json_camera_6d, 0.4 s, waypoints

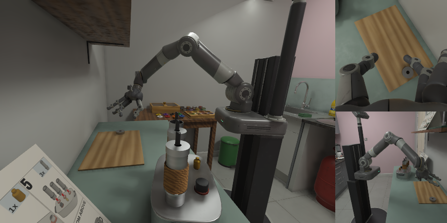R -243 18 953, -22 90 -37, -95 -12 29, 69, tips 0 -47 176, 30 125 156, 0 45 178, -30 121 160. Base. Camera 419, 4 -97 -24
{"arm": {"position": [-0.243, 0.018, 0.953], "rotation": [-0.214, -0.414, -0.885, -0.951, -0.120, 0.286], "gripper": 0.069, "thumb": [0.000, -0.047, 0.176], "index": [0.030, 0.125, 0.156], "middle": [0.000, 0.045, 0.178], "ring": [-0.030, 0.121, 0.160]}, "base": [0.000, 0.000, 0.000]}

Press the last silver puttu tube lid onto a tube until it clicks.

{"arm": {"position": [-0.302, 0.044, 1.022], "rotation": [-0.214, -0.414, -0.885, -0.948, -0.131, 0.290], "gripper": 0.069, "thumb": [0.000, -0.047, 0.176], "index": [0.030, 0.126, 0.157], "middle": [0.000, 0.045, 0.178], "ring": [-0.030, 0.126, 0.156]}, "base": [0.000, 0.000, 0.000]}
